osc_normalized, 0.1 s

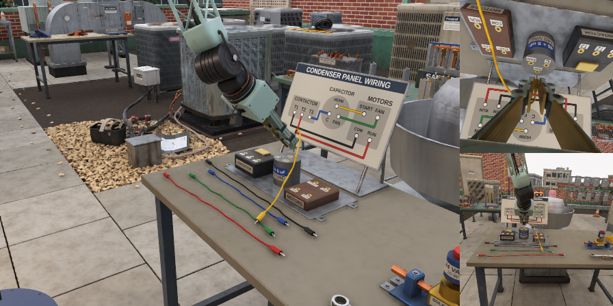R 870 -519 140, 70 -1 -71, 1 100 0, 10. Base. Camera 105 -1343 535, 52 77 -36, 83 -56 -1

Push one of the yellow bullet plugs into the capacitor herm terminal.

[-0.002, 0.002, -0.013, 0.000, 0.000, 0.000, 1.00, 0.000, 0.000, 0.000]
